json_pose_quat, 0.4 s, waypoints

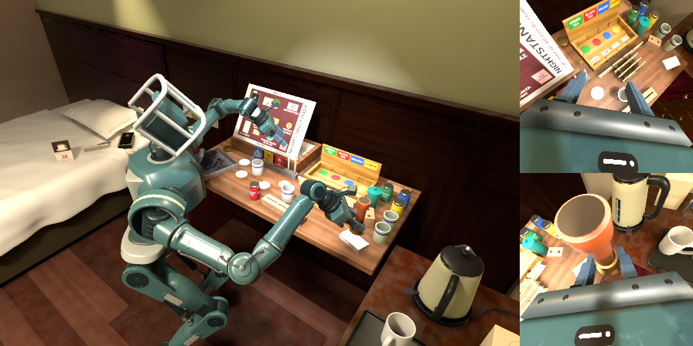R 682 -216 501, 77 0 -64, 0 -100 0, 38. L 475 269 543, 71 0 -71, -1 -100 0, 72. Base. Camera 344 -987 1239, 2 82 -57, 100 -2 0
{"right": {"position": [0.682, -0.216, 0.501], "rotation": [0.002, 0.906, 0.000, 0.423], "gripper": 0.038}, "left": {"position": [0.475, 0.269, 0.543], "rotation": [0.000, 0.924, -0.003, 0.382], "gripper": 0.072}, "base": [0.000, 0.000, 0.000]}

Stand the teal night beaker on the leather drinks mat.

{"right": {"position": [0.682, -0.215, 0.502], "rotation": [0.002, 0.906, 0.000, 0.424], "gripper": 0.001}, "left": {"position": [0.474, 0.269, 0.543]}, "base": [0.073, 0.004, -0.159]}
